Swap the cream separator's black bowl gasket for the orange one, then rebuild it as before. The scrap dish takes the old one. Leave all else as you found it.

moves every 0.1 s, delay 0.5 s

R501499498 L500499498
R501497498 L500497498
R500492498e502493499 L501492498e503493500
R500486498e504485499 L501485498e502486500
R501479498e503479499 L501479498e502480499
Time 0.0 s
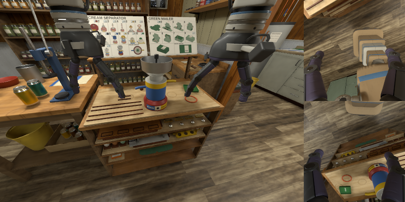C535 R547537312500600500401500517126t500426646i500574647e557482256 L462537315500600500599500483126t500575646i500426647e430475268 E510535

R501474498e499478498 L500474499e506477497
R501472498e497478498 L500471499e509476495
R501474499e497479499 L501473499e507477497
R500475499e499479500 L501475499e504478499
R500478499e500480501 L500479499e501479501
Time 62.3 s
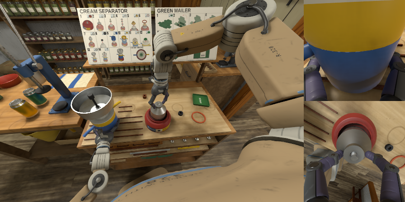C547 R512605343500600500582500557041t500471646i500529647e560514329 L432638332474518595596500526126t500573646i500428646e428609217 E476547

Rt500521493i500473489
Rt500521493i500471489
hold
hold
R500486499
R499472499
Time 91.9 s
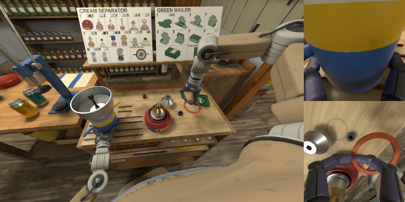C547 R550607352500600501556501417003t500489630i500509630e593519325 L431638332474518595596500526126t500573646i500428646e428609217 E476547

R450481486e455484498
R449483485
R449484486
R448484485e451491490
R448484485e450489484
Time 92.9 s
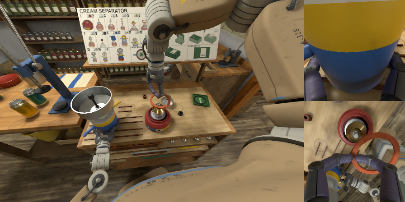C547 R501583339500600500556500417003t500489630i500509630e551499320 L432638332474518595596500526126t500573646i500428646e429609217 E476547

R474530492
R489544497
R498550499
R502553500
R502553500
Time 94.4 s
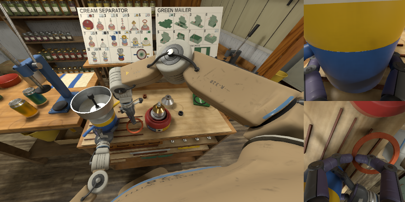C547 R472633331500600500556499417003t500489630i500509630e519536316 L432638332474518595596500526126t500573646i500428646e429609217 E476547

hold
hold
R502498500
R503498500
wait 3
R501507498
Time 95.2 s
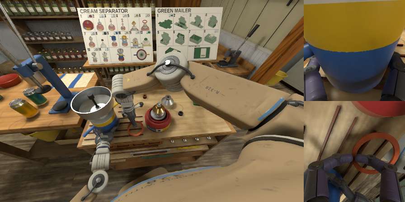C547 R472636331500600500556500417003t500489630i500509630e519540316 L432638332474518595596500526126t500573646i500428646e429609217 E476547

R500515498
R501516498
R501513498e497517496
R501511498
R501509499
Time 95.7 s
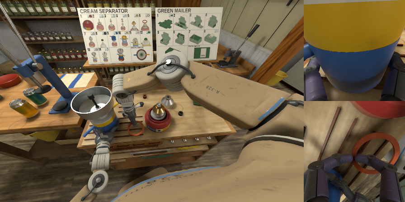C547 R473637331500600500556500417003t500489630i500509630e519541316 L432638332474518595596500526126t500573646i500428646e429609217 E476547

R501504499
R502501499
hold
hold
Rt500502499i500496498
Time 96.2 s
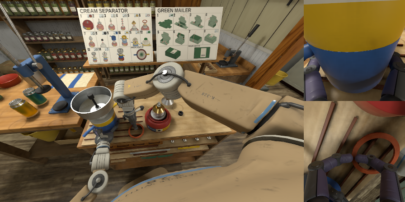C547 R472645331500600500556500417003t500489630i500509630e517547314 L432638332474518595596500526126t500573646i500428646e429609217 E476547

R501497499t500501500i500499500
R501496499t500499500i500501500
R502493499t500496500i500503500
R502484499t500494500i500506500
R502473499t500484500i500517500
R501462499t500481503i500521502
R501456499
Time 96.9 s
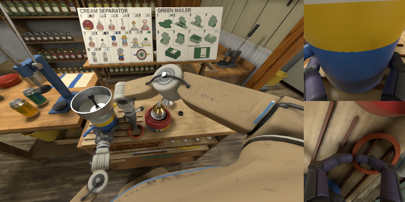C547 R472645331500600500556500417003t500489630i500509631e517547314 L432638332474518595596500526126t500573646i500428646e429609217 E476547

R501454498t500493501i500510501
R502454498t500498499
R502453498500499499500
R502453499e501467494
R501454499e500466491
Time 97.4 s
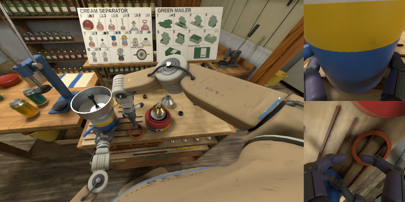C547 R472630331499600500556501417043t500469633i500529632e520537317 L432638332474518595596500526126t500573646i500428646e429609217 E476547

R501454499e500468489
R501454498e500469487
R503459497e501473488
R508483491499499500500
R513511484
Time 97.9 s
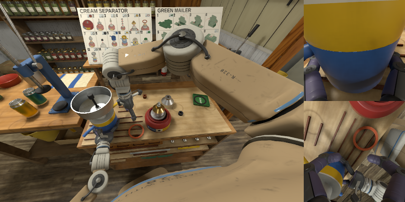C547 R473608331500600501556501417050t500466632i500533632e523519316 L432638332474518595596500526126t500573646i500428646e429609217 E476547

R514530482
R513537483
R509541487
R506544492
R503543496
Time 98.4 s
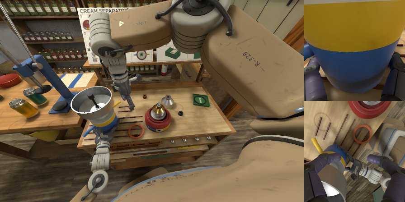C547 R474593329500600500557500418050t500466631i500533632e527510315 L432638332474518595596500526126t500573646i500428646e429609217 E476547

R502542498500499500500
R501536499
R501528499
R501514499
hold
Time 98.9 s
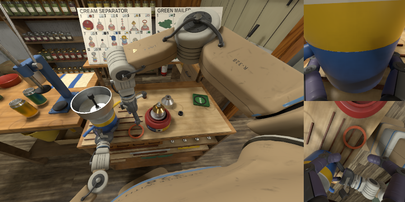C547 R479614323500600500557500418050t500466631i500533632e528523321 L432638332474518595596500526126t500573646i500428646e429609217 E476547

Li500565499
hold
hold
Rt500495505i500505505
Rt500485512i500518513
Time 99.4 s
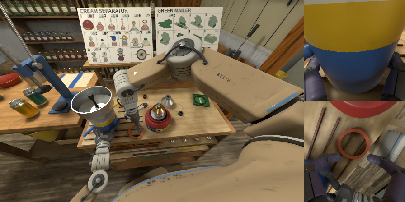C547 R479629322500600500558499418050t500466631i500533632e526532321 L432638332474518595596500526126t500573646i500428646e429609217 E476547

Rt500470514i500526514
Rt500470509i500529509
Rt500477502i500523502
Rt500488499
hold
R501499499
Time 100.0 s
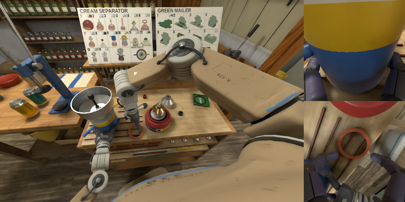C547 R479629322500600500558500418084t500450644i500551644e526531321 L432638332474518595596500526126t500573646i500428646e429609217 E476547

hold
R501500499t500505500i500493500
R501507499t500510501i500494501
R500515499t500506502i500493503
R500521499t500503500i500496500
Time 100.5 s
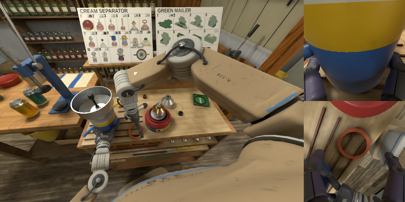C547 R479629322500600500558500418126t500426646i500574646e526531321 L432638332474518595596500526126t500573646i500428646e429609217 E476547

R500522499t500501499i500497499
R500517499
R501512499t500502499i500498499
R501510499t500502500i500500499
R501508499t500503501i500494501
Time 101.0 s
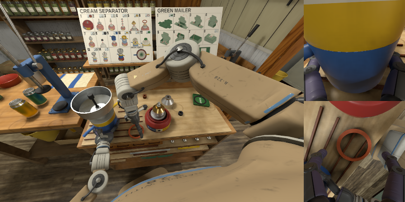C547 R479635322501600500558499418116t500433647i500566648e525536320 L432638332474518595596500526126t500573646i500428646e429609217 E476547

R501505499t500502500i500499500
Rt500503501i500494501
Rt500499500i500501500
Rt500499500
Rt500504499i500496499
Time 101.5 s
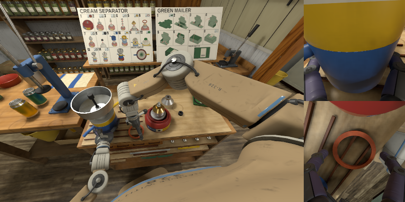C547 R478642322500600500558499418109t500437646i500562647e523541319 L432638332474518595596500526126t500573646i500428646e429609217 E476547

Rt500512499i500490499
Rt500512500i500489500
Rt500508500i500495500
Rt500498501i500494501
Rt500502501i500487501
Rt500507501i500480500
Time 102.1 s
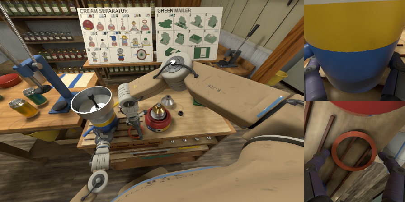C547 R478643322500600500558500418095t500443646i500555647e523542319 L432638332474518595596500526126t500573646i500428646e429609217 E476547

Rt500511501i500484500
Rt500515500i500482499
Rt500516500
Rt500515500
Rt500513500i500481499
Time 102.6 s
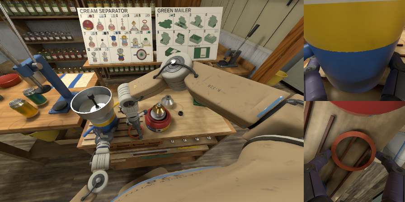C547 R478643322500600500558500418090t500443646i500550647e523542319 L432638332474518595596500526126t500573646i500428646e429609217 E476547

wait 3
R501485499
R501470499
R501456499
R501447499
R501443499
R503442500
R511444505
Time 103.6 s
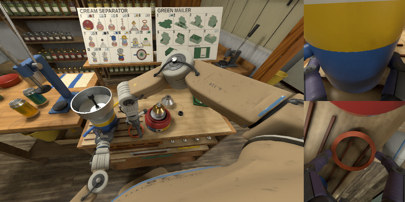C547 R478637322500600500558500418089t500445646i500551647e524538320 L432638332474518595596500526126t500573646i500428646e429609217 E476547

R521450511
R532460517e531467503
R541468522e537470504
R545479525e540481506
R548486527
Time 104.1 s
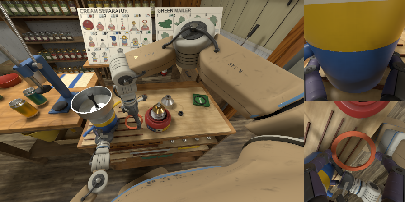C547 R481606324500600500558500418089t500445646i500551647e531519321 L432638332474518595596500526126t500573646i500428646e429609217 E476547

R547497526
R544505524
R528515515
R511521505
R501515499
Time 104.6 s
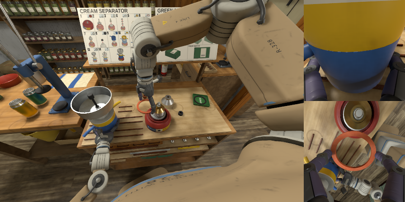C547 R500594335500600500558500418089t500445646i500551647e551506324 L432638332474518595596500526126t500573646i500428646e429609217 E476547

R498504498501500500500
R499499498
hold
hold
hold
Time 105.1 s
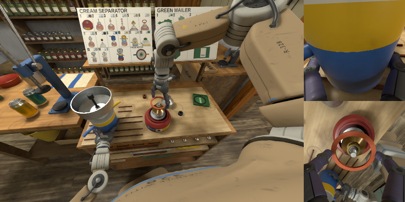C547 R512602343500600500558500418089t500445646i500551647e560511328 L432638332474518595596500526126t500573646i500428646e429609217 E476547

R499498498
hold
R499499499
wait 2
R500498498
R500504498
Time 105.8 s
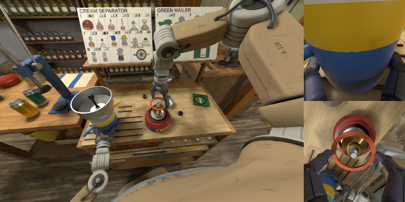C547 R512601342500600500558500418089t500445646i500551647e560511328 L432638332474518595596500526126t500573646i500428646e429609217 E476547

R501515498
R501523498
R501523498
R500521498
R500520498
R500520498
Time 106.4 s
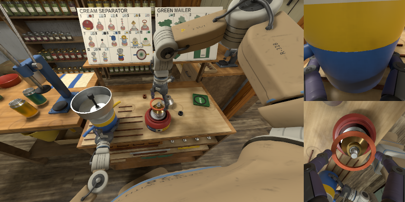C547 R512605343500600500558500418089t500445646i500551647e560513329 L432638332474518595596500526126t500573646i500428646e429609217 E476547

R500518499
R500514499501496500500
R500508499500488500500
R501503499500483500500e495498499
R501501499500481500500
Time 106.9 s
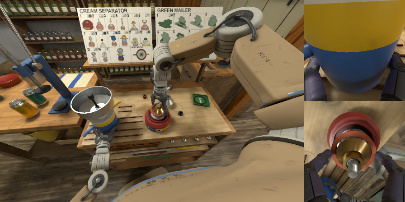C547 R512618342500600500558500418089t500445646i500551647e558520331 L432638332474518595596500526126t500573646i500428646e429609217 E476547

R500500498500481500500
R500501498500481500500
R500501499501480500500e500505501
R500501499501480500500
R501501499500484500500
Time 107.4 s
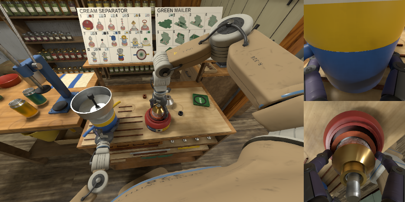C547 R512622342500600500574500432089t500444646i500551646e556522331 L432638332474518595596500526126t500573646i500428646e429609217 E476547

R500500499500491500500
hold
R500498499500499500500
hold
hold
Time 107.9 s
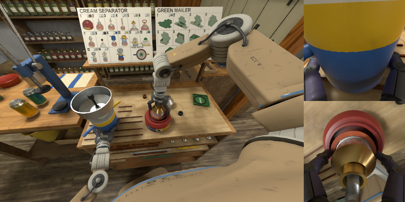C547 R512622342500600500591500459090t500444646i500551646e556522331 L432638332474518595596500526126t500573646i500428646e429609217 E476547

Rt500507500i500490500
R501497498t500501500i500500501
R501496498t500498500i500502500
R500493499t500496500i500504500
R500484499t500495500i500506500
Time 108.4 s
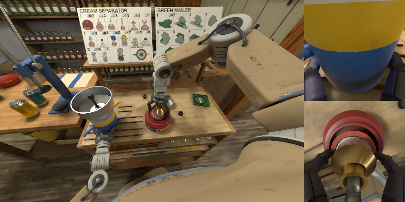C547 R512623342500600500592500462090t500444646i500551646e556522331 L432638332474518595596500526126t500573646i500428646e429609217 E476547

R500474498t500498500i500505500
R500459499500503500500t500501500
R501449501500506500500
R507449512500509500500
R514458524500510500500
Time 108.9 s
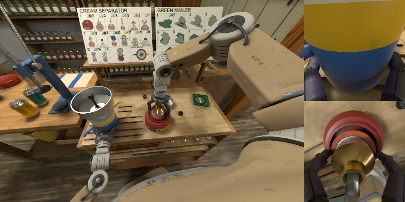C547 R512619342500600500592500462099t500440646i500556647e557520330 L432637332474518595596500526126t500573646i500428646e429609217 E476547

R520479538499511500500
R524501545499511499500
R525520546500511499500
R523531543501511500500
R520537538501510500500
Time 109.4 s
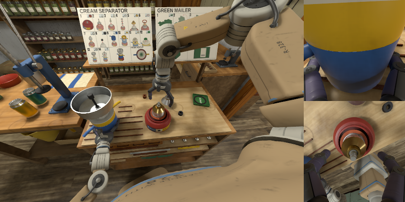C547 R515597348499600501587501451100t500441646i500558647e563508327 L432638332474518595596500526126t500573646i500428646e429609217 E476547

R518537534502509499500e484540509
R514529525502507499500e484537506
R510520516501504500500
R505510507501502500500
R501503501
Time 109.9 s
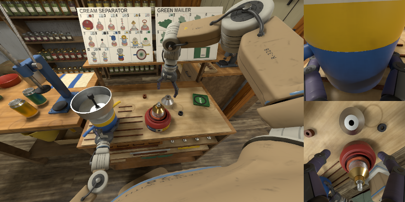C547 R526607371500600499576500435100t500441646i500558647e560518330 L432637332474518595596500526126t500573646i500428646e428609217 E476547

hold
hold
R500498498
hold
R500504498t500513500i500488500
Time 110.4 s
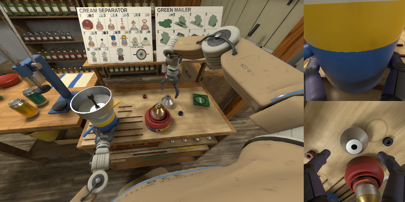C547 R531616379500600500571500430100t500441646i500558647e555529332 L432637332474518595596500526126t500573646i500428646e428609217 E476547

R500515497
R500522497t500510500i500489500e493521501
R500522498t500504500i500488500e492521499
R500515497t500503500i500488500e494515500
Rt500504500i500489500
R501500498t500507500i500495500
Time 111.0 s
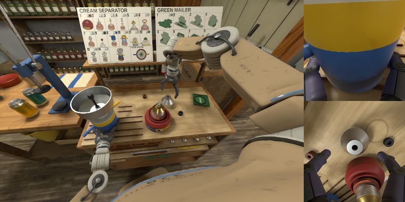C547 R531618380500600500571500430088t500448646i500553647e555531332 L432637332474518595596500526126t500573646i500428646e428609217 E476547

Rt500509500i500497500
Rt500503500i500494499
Rt500504500i500499500
Rt500504499i500495499
Rt500503500i500502500
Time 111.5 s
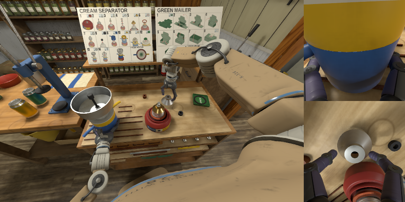C547 R531627379500600500571500430062t500457646i500536647e553537332 L432637332474518595596500526126t500573646i500428646e429609217 E476547

hold
hold
hold
hold
R501498496
hold
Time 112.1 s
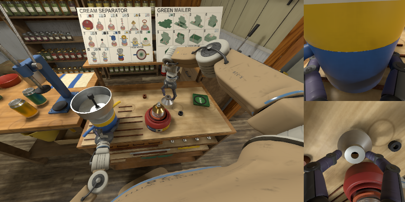C547 R531627380500600500571500430050t500466646i500533646e553537332 L432637332474518595596500526126t500573646i500428646e429609217 E476547

hold
R500498497
hold
Rt500505500i500495500
hold
Rt500505500
Rt500505500i500495500
Rt500502500i500495500
Rt500499500
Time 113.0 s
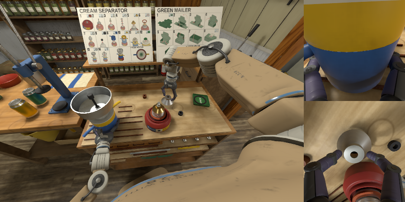C547 R531627379500600500571500430051t500466646i500534646e554537332 L432637332474518595596500526126t500573646i500428646e429609217 E476547

Rt500506498i500492498
Rt500518494i500477492
Rt500528489i500465484
Rt500529489i500462482
Rt500528489i500461482
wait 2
R500485497
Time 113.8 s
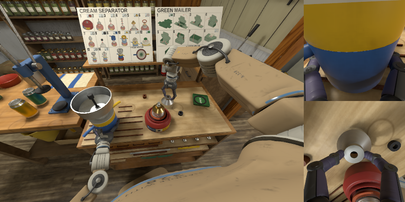C547 R531627379500600500571500430036t500473645i500526646e554537332 L432637332474518595596500526126t500573646i500428646e429609217 E476547

R499471495
R495460488
R491454480
R488450475
R487449472e506463492
R487452472e501462489
